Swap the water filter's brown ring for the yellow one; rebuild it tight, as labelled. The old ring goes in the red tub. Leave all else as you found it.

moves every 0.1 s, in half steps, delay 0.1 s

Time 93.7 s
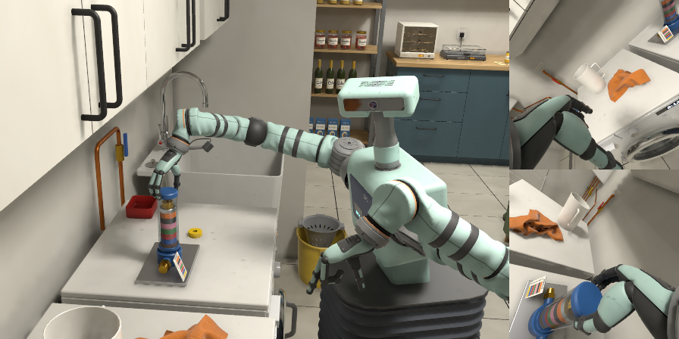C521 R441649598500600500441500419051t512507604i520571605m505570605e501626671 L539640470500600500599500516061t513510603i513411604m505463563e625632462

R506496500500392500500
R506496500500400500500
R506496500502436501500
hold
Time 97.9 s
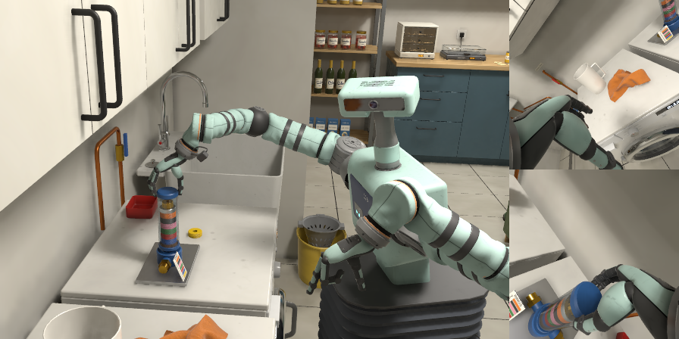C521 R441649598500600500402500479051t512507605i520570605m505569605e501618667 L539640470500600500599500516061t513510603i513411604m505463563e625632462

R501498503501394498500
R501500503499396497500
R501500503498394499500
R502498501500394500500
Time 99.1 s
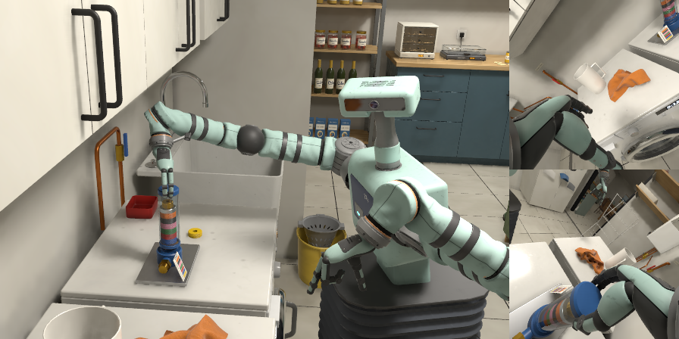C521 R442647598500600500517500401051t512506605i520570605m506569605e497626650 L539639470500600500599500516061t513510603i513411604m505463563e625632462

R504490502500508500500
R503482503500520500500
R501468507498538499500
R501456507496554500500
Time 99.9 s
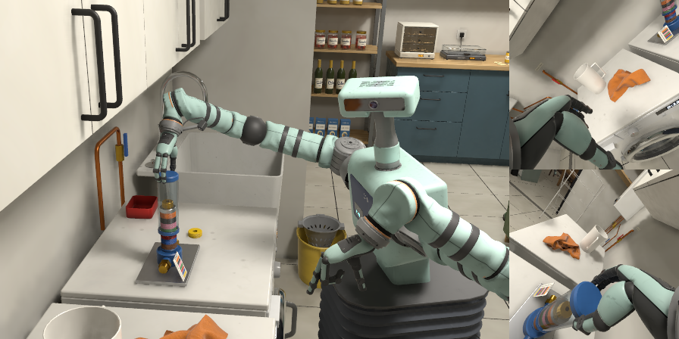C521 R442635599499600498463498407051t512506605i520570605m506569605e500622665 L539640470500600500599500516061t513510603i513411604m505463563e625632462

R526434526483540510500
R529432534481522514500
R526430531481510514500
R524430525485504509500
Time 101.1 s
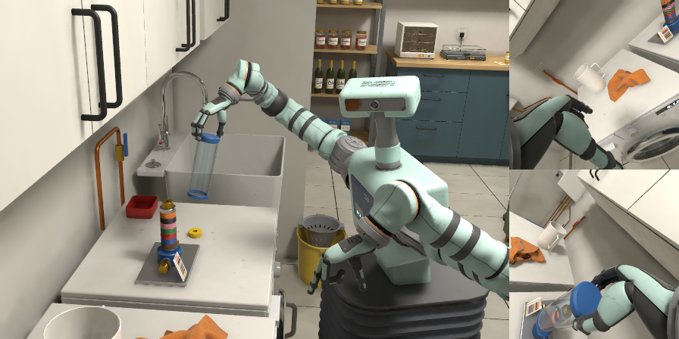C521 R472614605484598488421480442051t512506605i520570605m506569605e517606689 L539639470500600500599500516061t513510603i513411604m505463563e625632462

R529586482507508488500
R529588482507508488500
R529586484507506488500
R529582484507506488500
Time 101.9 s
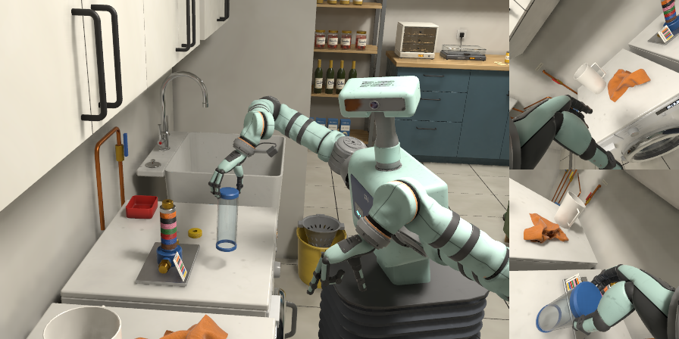C521 R483650598499600499414499450050t512506605i520570605m506569605e511613685 L539640469500600500599500516061t513510603i513411604m505463563e625632462

R506550502
R501538503
R502522501
R502510501
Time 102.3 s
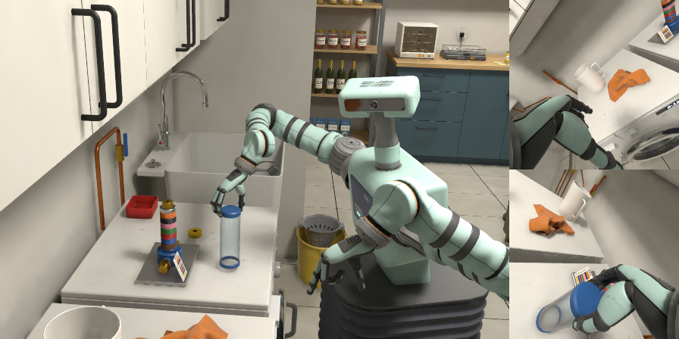C521 R484663598501600500413500450050t512506605i520570605m506569605e508619684 L539640469500600500599500516061t513510603i513411604m505463563e625632462

R501502503
hold
R503496503
hold
Rt501518498i499490499m500491498
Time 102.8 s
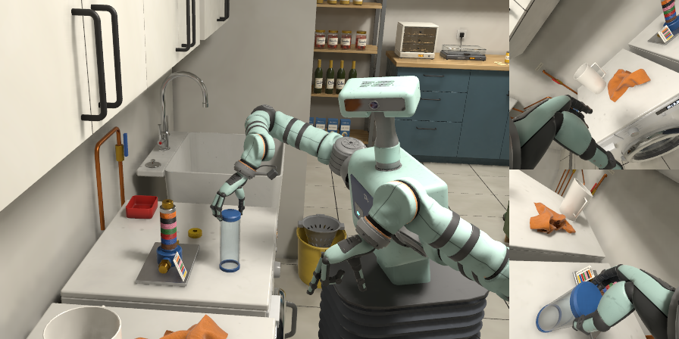C521 R484664598501600500413500450051t512506605i520570605m506569606e508619685 L539640469500600500599500516061t513510603i513411604m505463563e625632462

Rt500508500i499496500m500496500
Rt500499500i500501500m500501500
R501494503t500499500
R501492503t500499500i500502500m500502500
R502486501t500498500i500502500m500502500
R502478501t500496500i500505500m500505500
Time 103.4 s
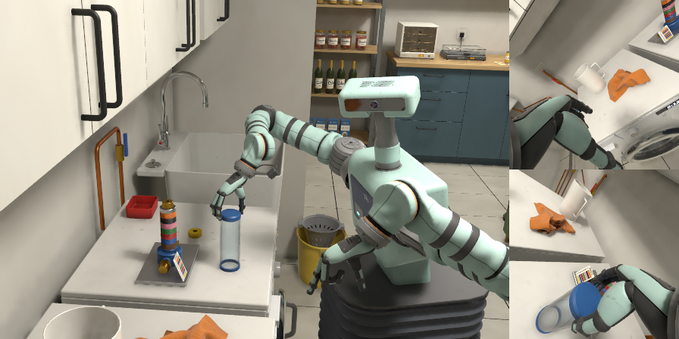C521 R484663598500600500413500450056t512504605i520572605m506572606e508619684 L539640469500600500599500516061t513510603i513411604m505463563e625632462

R497462503500506500500t500493500i500507500m500509500
R490446504500516500500t500501500i500499500m500498500
R471440503500534500500t501509500
R449444502500556500500m500495500
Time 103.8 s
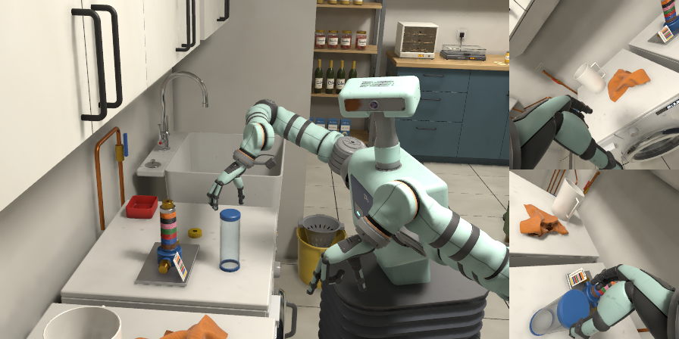C521 R481653598501600500407501463058t513503605i520574606m506573606e509612682 L539639470500600500599500516061t513510603i513411604m505463563e625632462

R430462501500576500500t500503500i500496500m500495500
R417480502500592500500t500503500i500496500
R410490503501600503500t500499500i500500499m500499500
R407494504501602503500t500505500i500499500m500498499
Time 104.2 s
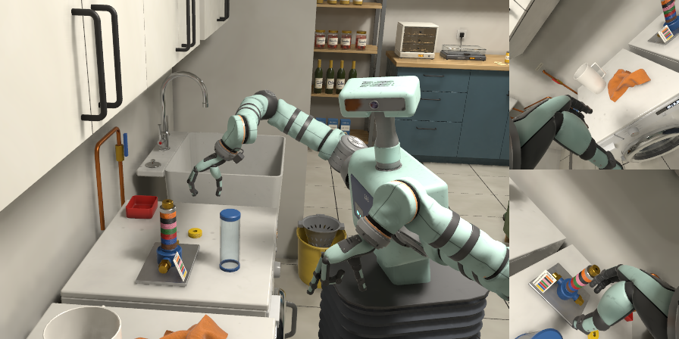C521 R463648598502600499404502527049t513508605i520570605m506569606e507602664 L539640469500600500599500516061t513510603i513411604m505463563e625632462

R409496505501600503500t500499499i500499500m500500499
R415496506503594503500t500500499m500499499
R435496505503574503500t500508499i500494500m500496499
R457496504501550503500t500502500i500499500m500500501
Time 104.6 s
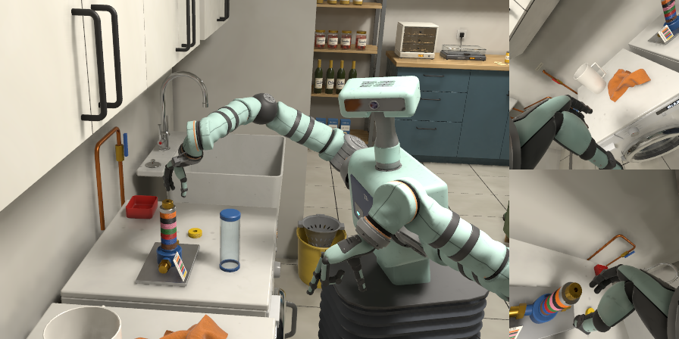C521 R446647598501600500438501578048t513509604i520570605m505568605e506600644 L539640469500600500599500516061t513510603i513411604m505463563e625632462

R479498504498526504500m500501501
hold
hold
R503498503502500501500
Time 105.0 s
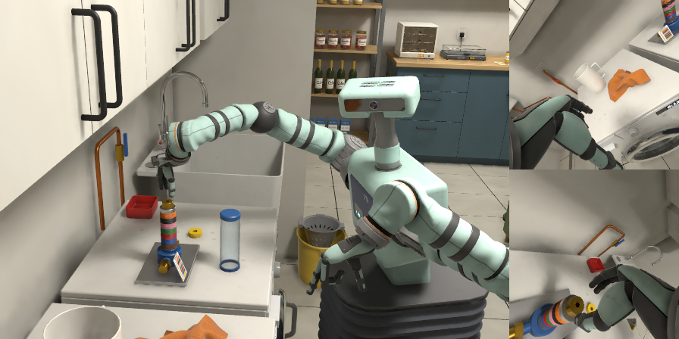C521 R442647599500600499452501588045t513511604i520569605m506568606e506604633 L539640469500600500599500516061t513510603i513411604m505463563e625632462

hold
R502498501500500500500
Rt500502500i500498500m500498500
R503502503t500503500
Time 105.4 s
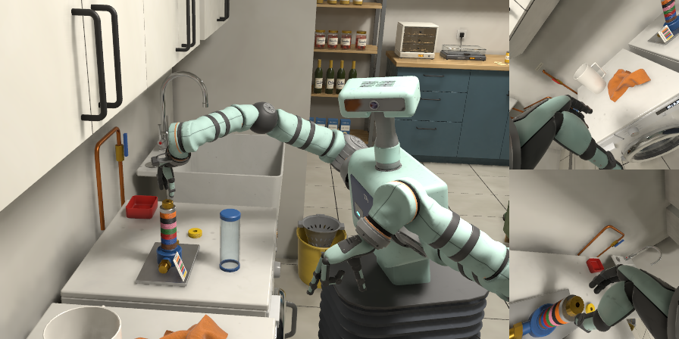C521 R442647598500600500452500588044t513511604i520568605m506568606e506604632 L539640469500600500599500516061t513510603i513411604m505463563e625632462

R502508505t500511499i500495500m500495499
R502518505t500501500i500499500m500499500
R503528503i500499500
R503528503m500501500
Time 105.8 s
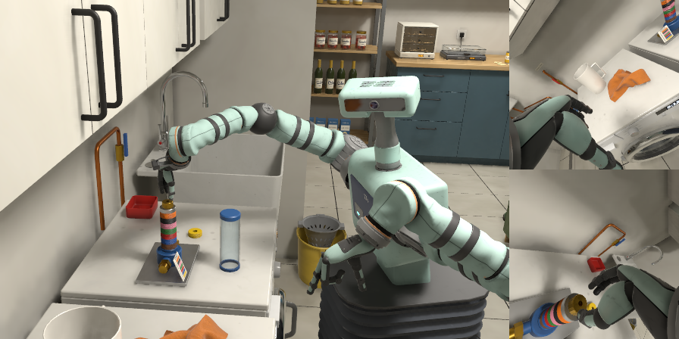C521 R442652599500600500452500588038t513515604i520566605m506565605e505605633 L539640469500600500599500516061t513510603i513411604m505463563e625632462

R503526503
R503518503
R503510503
R501504503
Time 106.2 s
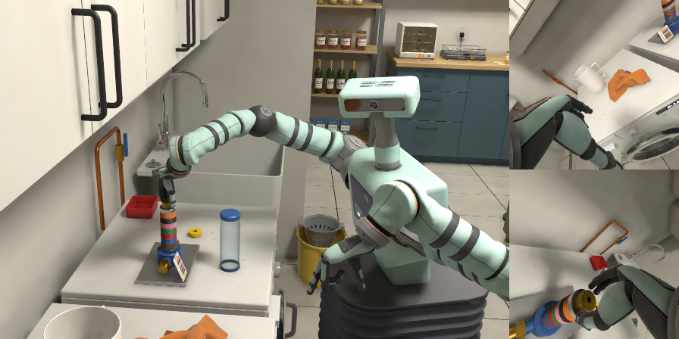C521 R442656599500600500452500588040t513513604i520565605m506565605e504607634 L539640469500600500599500516061t513510603i513411604m505463563e625632462

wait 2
Rt500502500i500498500m500499500
Rt500505500i500495500m500495500
Ri500495500
Rt500504500i500495500m500495500
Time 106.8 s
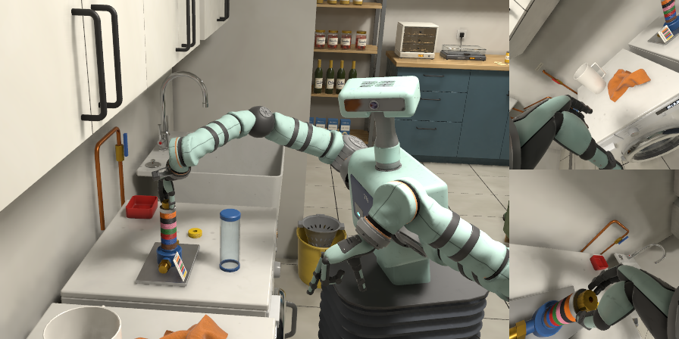C521 R442657599500600500452500588034t513516604i520562605m506563605e504607634 L539640469500600500599500516061t513510603i513411604m505463563e625632462

Rt500504500i500495500m500495500
Rt500499500i500495500m500495500
Ri500495500m500495500
R503498503i500499500m500495500
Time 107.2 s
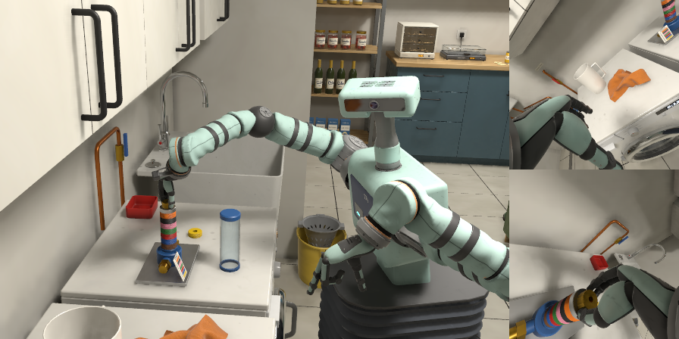C521 R442657599500600500452500588027t513517604i520558606m505557605e504607634 L539640469500600500599500516061t513510603i513411604m505463563e625632462

Rm500495500
Rt500502500i499497500m500499500
Rt500509499i499494499m500497499
Rt500510498m500497498
Rt500511498i499493498m499494498
Rt500511498i499492498m499493498
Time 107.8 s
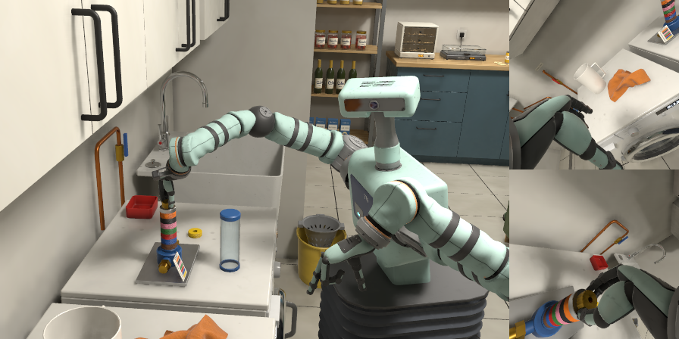C521 R441657599500600500452500588023t513519604i520555606m505554605e504607634 L539640469500600500599500516061t513510603i513411604m505463563e625632462

Rt501512498i499491498
R504498502500498500500t501513497m500493497
R504498502500478500500t501514497m500492497
R501498503498452499500t501515496i499491497
R501498503498438499500t500516496i499490497m500491496
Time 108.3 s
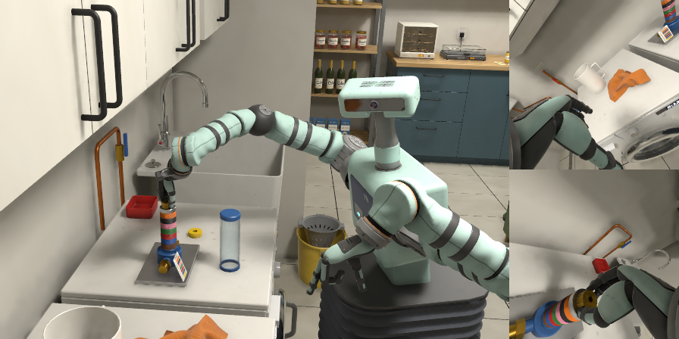C521 R442657599500600500442500582022t514519604i520555606m505553605e503607636 L539640469500600500599500516061t513510603i513411604m505463563e625632462

R501498503500434500500
R501498503500434500500t499518495i498489497m500491496
R502498501498434499500
R502496501498434499500t499520494i498488496m499490496
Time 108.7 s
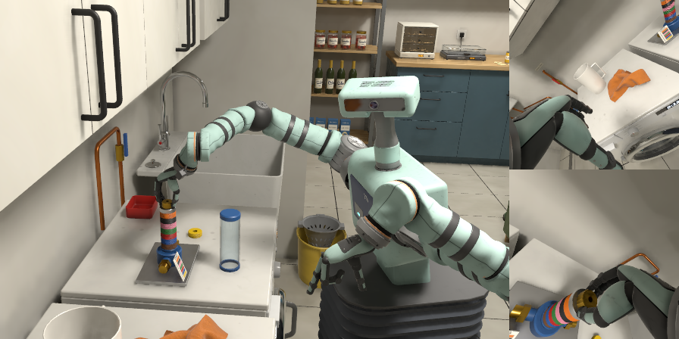C521 R441657599500600501410500544022t514519604i521554606m505553605e502608651 L539640469500600500599500516061t513510603i513411604m505463563e625632462

R501496503498436499500
R501496503500458500500t500522493m499489495
R503496503499484502500
Rm500489495
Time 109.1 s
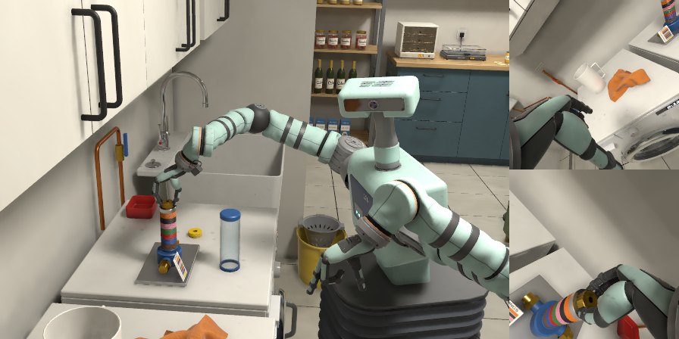C521 R441657599500600500400500507021t514520604i521554606m504553605e502613662 L539640469500600500599500516061t513510603i513411604m505463563e625632462

Rt499517495i498490497m501491496
hold
hold
R502498501501458498500t499517496
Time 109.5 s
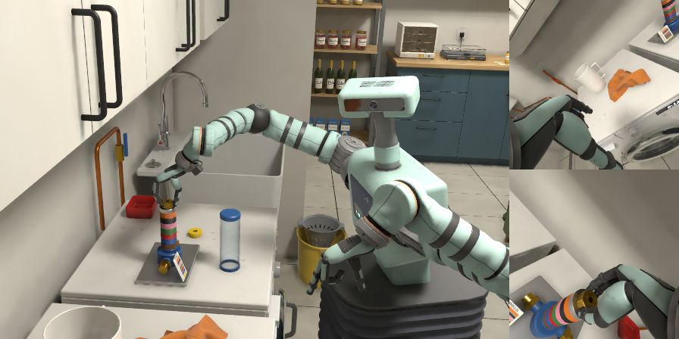C521 R441657599500600500400500507022t514519604i521554606m506553605e502613663 L539640469500600500599500516061t513510603i513411604m505463563e625632462

R502498501501416498500t498515496i498491497m499492497
R503498503498400499500t500516496
R503498503498400499500t500517496i498490497m499491496
R502498501500400500500t500518495m500490496
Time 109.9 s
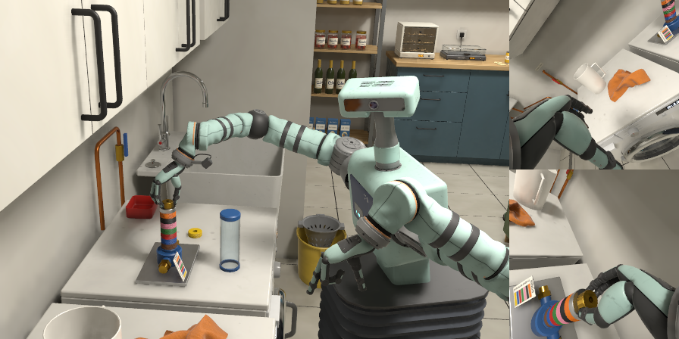C521 R441657598501600500419501442022t513520604i521555606m505554605e502623672 L539640469500600500599500516061t513510603i513411604m505463563e625632462

R502498501500400500500t500517496
R501498503498400499500m500491496
R502498501498400499500t500516496
R504498502500404500500
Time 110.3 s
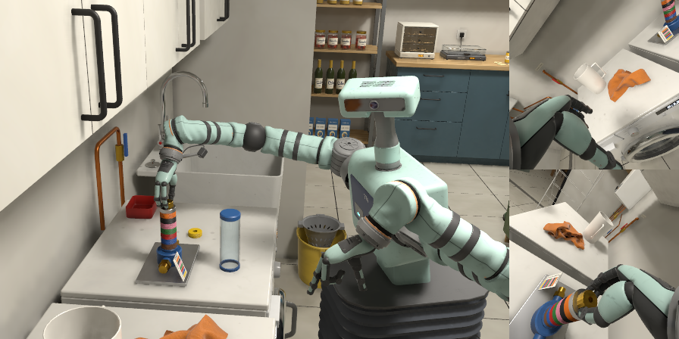C521 R441656598500600500481500402022t514519605i521554606m506554605e498631664 L539640469500600500599500516061t513510603i513411604m505463563e625632462

R504498502500412500500t499515496i498491497m500492497
R504498502500438500500t499507499i499496499m500496499
R503500503500470500500t499500500i500501500m500501500e500494437
R502500505503518499500t500499500e499522513
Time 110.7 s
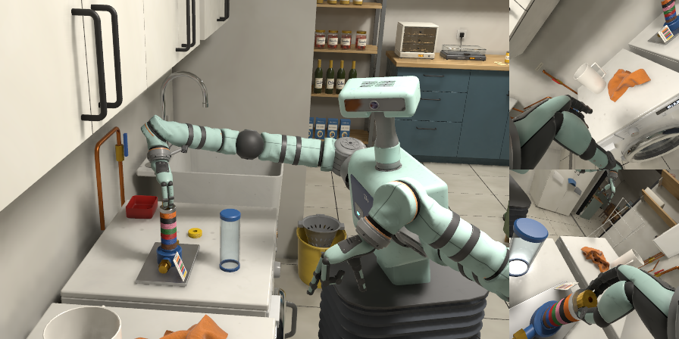C521 R441656597500600499526499403023t514519605i521555606m506554605e497630649 L539640469500600500599500516061t513510603i513411604m505463563e625632462

R502498505503562499500t500499500i500501500m500502500
R501498507500588500500t500498500i500502500m500502500
R501498507499602502500t500496500i500503500m500504500
R503498503499608502500i499508499m500508500
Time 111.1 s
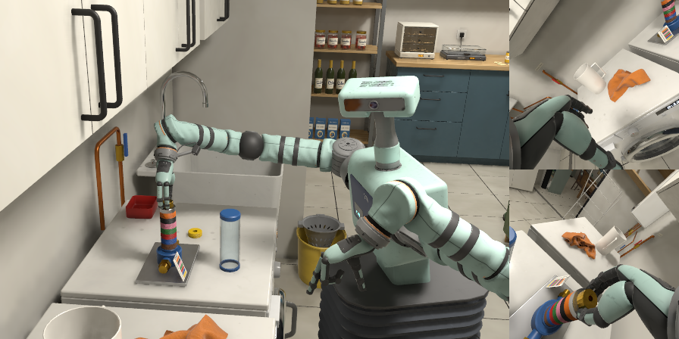C521 R441657598500600501467501405029t514516605i521559606m506557605e498634666 L539639470500600500599500516061t513510603i513411604m505463563e625632462

R506498502498608499500t499499500
R504496502498608499500i499504500
R504498502498608499500i499500500
R504498502498608499500i500499500
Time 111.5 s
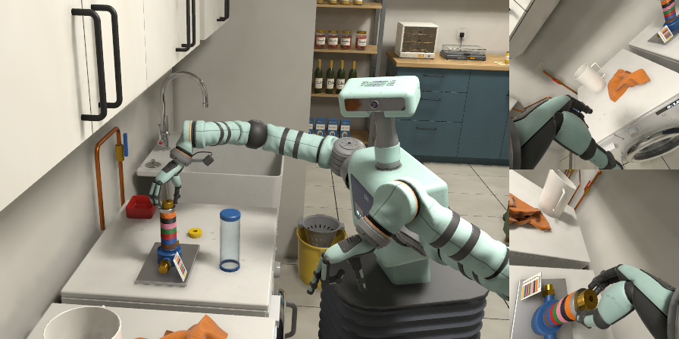C521 R441657598501600500409501460037t513515605i520565605m506564605e501626671 L539640469500600500599500516061t513510603i513411604m505463563e625632462

R502496501500610500500i500499500m500499500
R502496501500610500500t500506500i500496500m500495500
R504496502500610500500i500495500
R504494502502592501500i500495500m500495500
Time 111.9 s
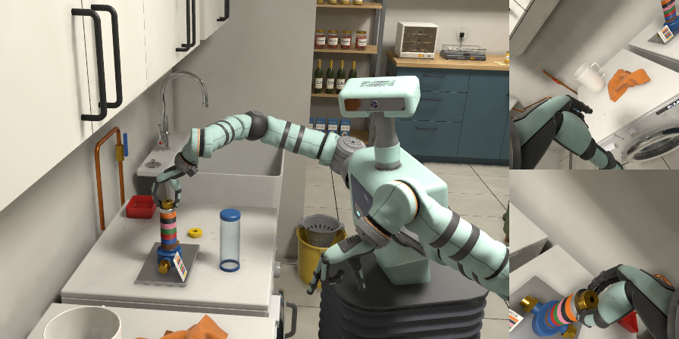C521 R441657598501600499409501540030t512518605i520561605m506561606e500615655 L539640469500600500599500516061t513510603i513411604m505463563e625632462

R503494503502546501500t500500499i500495500m500499500
R503496503500494500500i500495500
R502498505500442500500t500499500i500495500
R503498503500406500500i500499500m500499500
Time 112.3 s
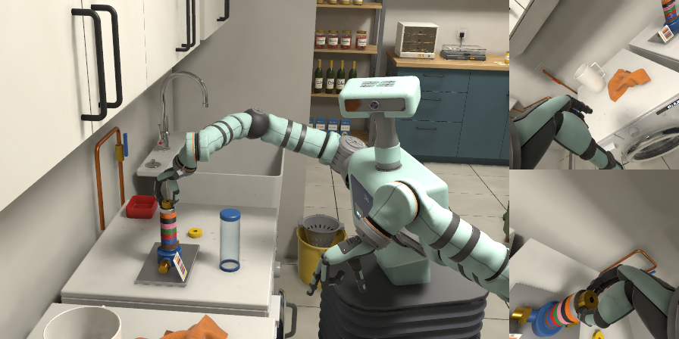C521 R441657598500600500409500541027t513518604i520556606m506559606e500615655 L539640469500600500599500516061t513510603i513411604m505463563e625632462

R501498503500394500500t501506499i500498499m499496499
R502498501500392500500t501512497i499494498m499493498
R503496499498392499500t501516496i499491497m499492497
R503496499498392499500
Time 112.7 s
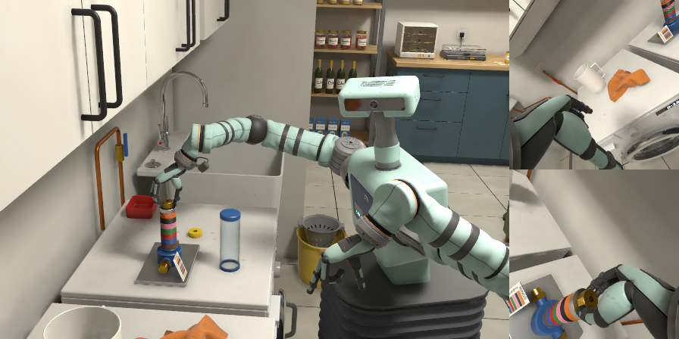C521 R441657598501600501407501462023t512521604i520557605m505555605e500626670 L539640470500600500599500516061t513510603i513411604m505463563e625632462

R502496501498392499500i499490497m500494498
R504496502500392500500t502515496
R504498502499392502500
R504498500499394502500
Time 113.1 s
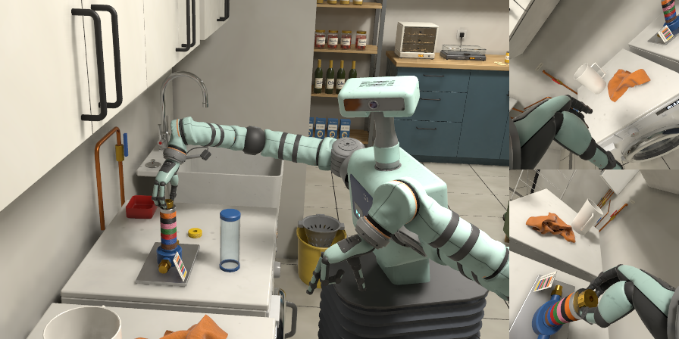C521 R441657598501600501455501411021t512522604i520556605m505555604e500633670 L539640469500600500599500516061t513510603i513411604m505463563e625632462

R504498500500400500500
R504498502500410500500t502511498i499492499m500496499
R506498502500444500500t501504500i500497500m500499500
R506498502502484501500t500499500i500501500m500501500
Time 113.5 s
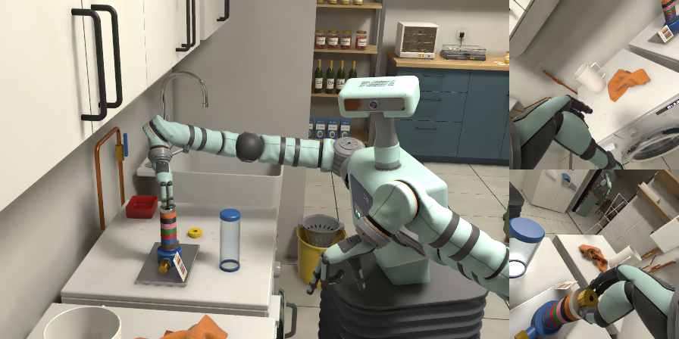C521 R441657598501600499525499403022t512520604i520556606m505554605e497631648 L539640469500600500599500516061t513510603i513411604m505463563e625632462

R505498504504534502500m500502500
R502498505502576501500t500499500i500503500m500503500
R502496505499596502500t500499500i500503500m500503500
R503496503499606502500t500497500i500505500m500504500
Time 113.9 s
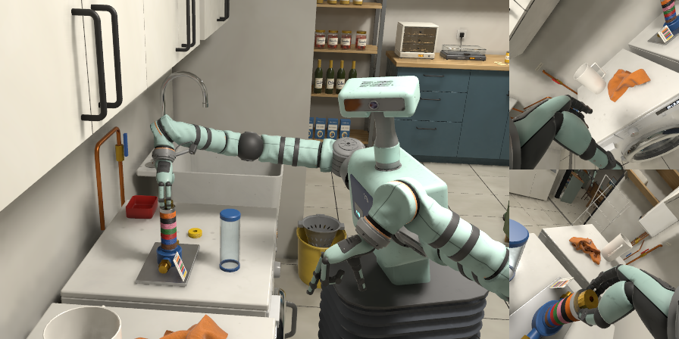C521 R441657598501600501489501401026t512519604i520558606m505557605e497634658 L539639470500600500599500516061t513510603i513411604m505463563e625632462

R504498502499610502500e517470562
R502498501500608500500t501499500m500502500
R501496503498608499500t501499500m500503500
R501496503497608501500
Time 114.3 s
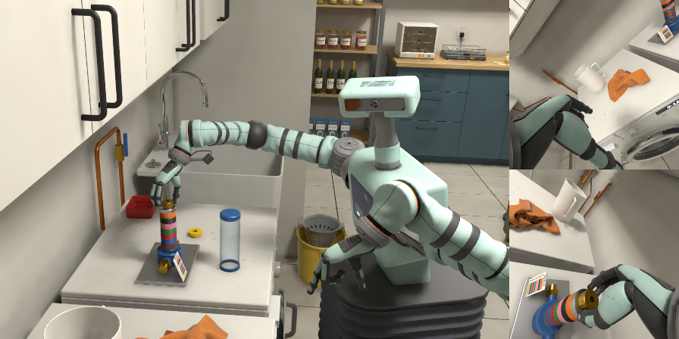C521 R441657598501600501414501449033t512516604i520563605m505561605e501626671 L539640469500600500599500516061t513510603i513411604m505463563e625632462

R503496503499608502500
R504496502500610500500m501501501
R502496501500610500500
R504496502500610500500t500501500i500498500
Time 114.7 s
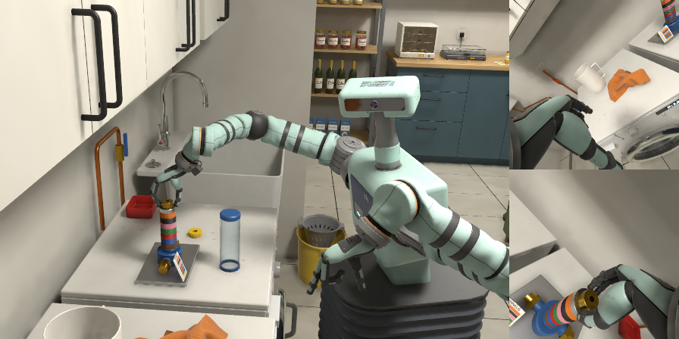C521 R441657598501600499402501519034t512516604i520563605m505563605e500618663 L539640469500600500599500516061t513510603i513411604m505463563e625632462

R503496503500610500500t500505500i500494500m500495500
R503496503502608501500m500494500
R506496502502574501500t500501500i500494500m500494500
Rt502499500i499494500m500499500
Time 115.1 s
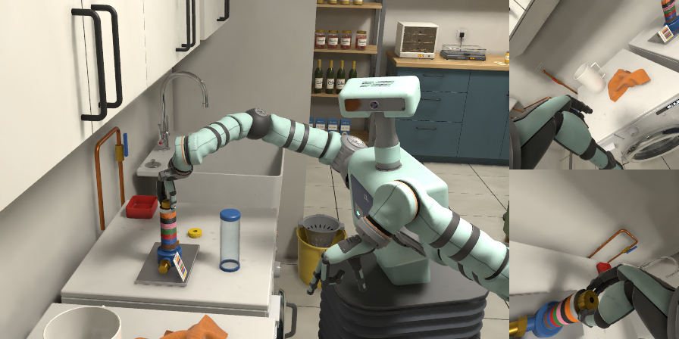C521 R441657598499600500444500583028t511518604i521557606m506559606e501611641 L539640469500600500599500516061t513510603i513411604m505463563e625632462

R503498503501472498500t501499500i499494500
R501498503499422497500t501505499i499498499m500496499
R503498503498398499500t501510498i499496498m500495498
R504498502498392499500t501511498m500495498
